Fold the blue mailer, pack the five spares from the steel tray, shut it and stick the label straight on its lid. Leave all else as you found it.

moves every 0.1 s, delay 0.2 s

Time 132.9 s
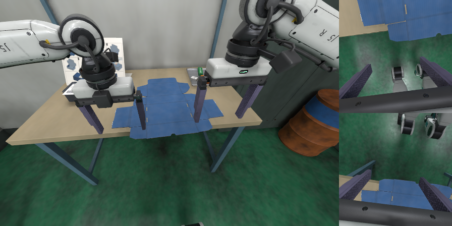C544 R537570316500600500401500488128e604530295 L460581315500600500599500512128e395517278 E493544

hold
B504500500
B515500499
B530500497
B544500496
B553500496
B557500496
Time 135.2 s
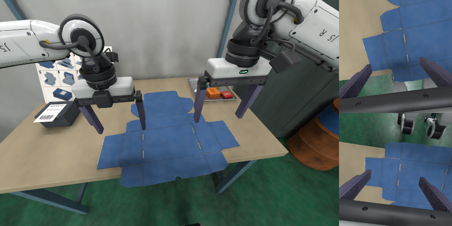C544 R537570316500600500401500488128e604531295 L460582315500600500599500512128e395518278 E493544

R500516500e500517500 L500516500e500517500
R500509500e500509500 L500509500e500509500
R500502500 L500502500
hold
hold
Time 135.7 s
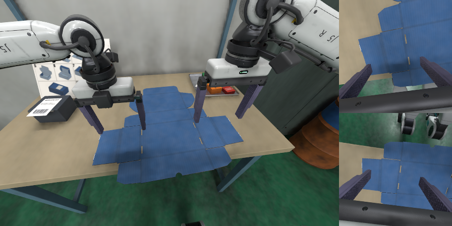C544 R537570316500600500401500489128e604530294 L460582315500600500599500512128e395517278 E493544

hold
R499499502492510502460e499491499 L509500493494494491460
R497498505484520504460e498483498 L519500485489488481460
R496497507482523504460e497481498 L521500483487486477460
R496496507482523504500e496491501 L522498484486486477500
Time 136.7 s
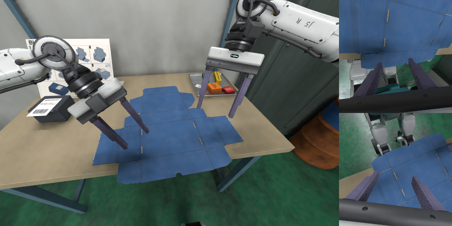C544 R535567321476589460412498548088e601526296 L477580303558579479575459552050e381533269 E493544

R495495509482523505500 L520495487487487478500
R495494510483523505500 L520495488487486478500
R495494511483523504500 L519494488487486477500
R494494511482523504500 L518493489487486477500e489523475
R494494512482523504500e508507495 L517493489487486477500
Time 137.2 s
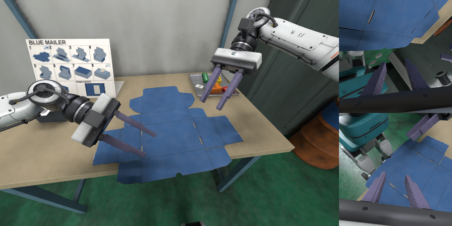C544 R532564327448569449441514580050e602531296 L488577296589542482538453580050e372548256 E493544

R495494513482523504500e511507492 L517494489487487478500
R495494513482523505500e513507491 L515494490487487478500
R496495514482523505500e516512488 L509496490491487480500
R495494514482523504500e516513488 L501501489497488485500
R495494515482523504500 L485510486508490495500
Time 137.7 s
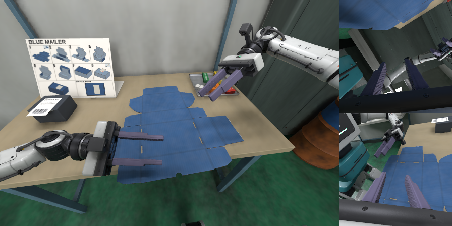C544 R529561333424549456474539588050e606534293 L495574291600503500501465594050e370559246 E493544

R496495515482523505500 L469517484518492504500
R497495515482523505500 L461520483524493509500
R498495515483522504500 L462521484525494510500
R499497510488514502500 L474515489517497507500
R500499504493506501500 L487507494509499503500
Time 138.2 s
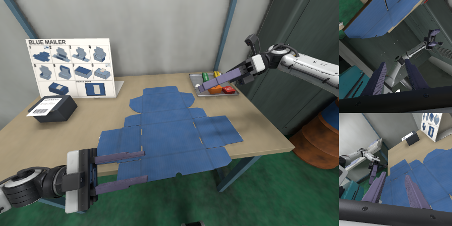C544 R527558343406529483508569571050e617540283 L480582282598501519486437577050e363555220 E493544

R500501503495502501500 L493504497505499502500
R500500502496502501500 L494503497504499502500e500497492
R499500502497502500500 L493503497505499502500e502502490
R500500502497502500500 L493504497505499502500e502504488
R500500502496502500500 L494504498504500501500e501506487
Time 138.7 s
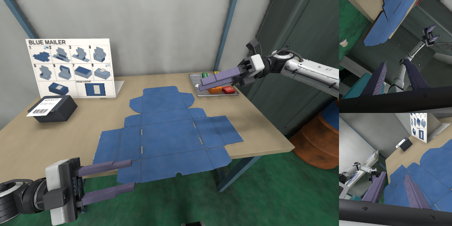C544 R527558344404526488512577563050e618541282 L475585280598503522487428568050e363552214 E493544

R500500502496502500500 L494503497504500501500e502507486
R500500502496502501500 L492504497504499502500e503506484
R500500502496502501500 L492504497504498502500e503504484
R500500502496503500500 L493503498504498502500e503503486
R500500502494503500500 L492504497506499502500e505508483
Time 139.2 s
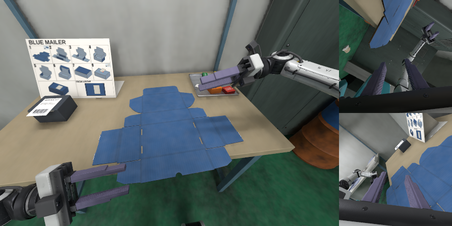C544 R527557345403524489514581557050e618541282 L471587278597505523489422562050e364554208 E493544

R501501504486503501500 L484512495513497504500e515523464
R501503507478503502500 L476521493520495506500e531541445
R501502507478503502500 L482526498519496505500e541555453
R501502506480503502500 L497528505516498503500e548565474
R501502507482503501500 L507528510515499501500e559570488
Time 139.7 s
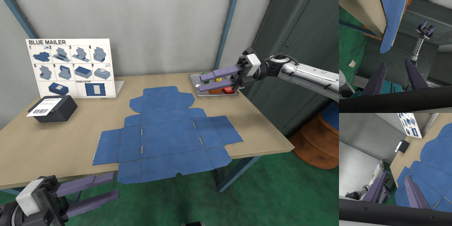C544 R527558348402518489514594530050e616542284 L462596276595505531492408538050e376571186 E493544

R501501507480502502500 L507522508511499500500e553553495
R501501508475503502500 L504511504e526524500
R502504509471504502500 Le505505501
R502503510471504502500
R501502508478503502500
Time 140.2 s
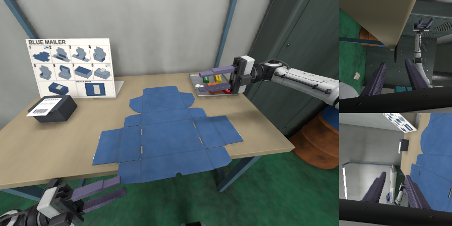C544 R528559352401510488511599491050e613543287 L464605279594500533492403523050e396593183 E493544

R500501504490501501500
hold
R500500500500500500500
hold
L508500502500500500480e507506502
L521500507e517515506
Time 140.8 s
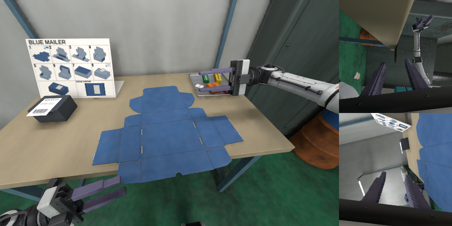C544 R528560354401505489508593465050e611545289 L464605279594500533492403523050e396593183 E493544

L529499511501500500470e517517510
L531500511e511514512
L531500511e509512513
L531500511
L524500509
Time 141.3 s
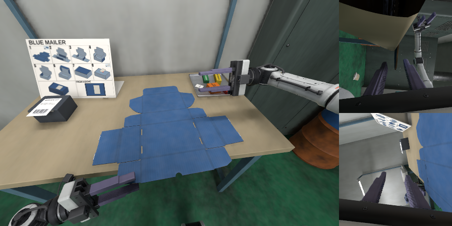C544 R528560354401505489508593465050e611545289 L475605283595500533492403522032e402599187 E493544

L511500504
hold
hold
L499500500499500500480
hold
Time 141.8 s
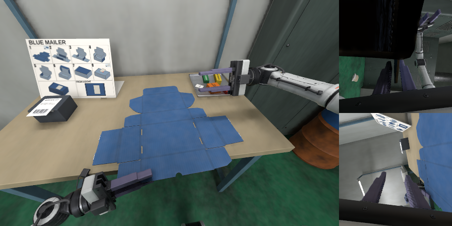C544 R528560354401505489508593465050e611545289 L485605286594500533492403522020e405603191 E493544

L500500501
hold
hold
L500500500500500500500
L497497498499501499500
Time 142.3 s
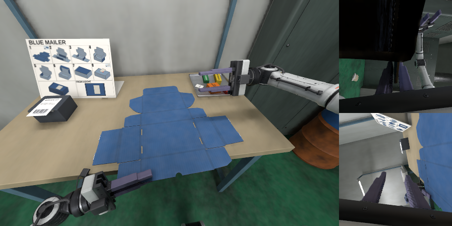C544 R528560354401505489508593465050e611545289 L485604287594500533492403523008e405603191 E493544

L491489496496502498500
L484480495494503497500
L479474495493504496500
L476470496493504495500
L474467496493505495500
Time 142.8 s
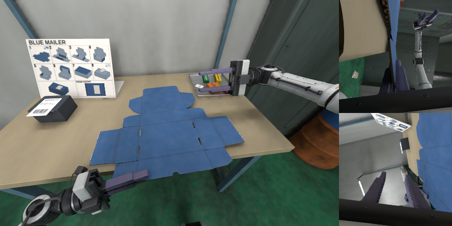C544 R528560354401505489508593465050e611545289 L480598285596501529492404527003e398599193 E493544

L473465497492506495500
L472464498492506496500
L471464500492505496500
L471465501492505496500
L472467502492506497500
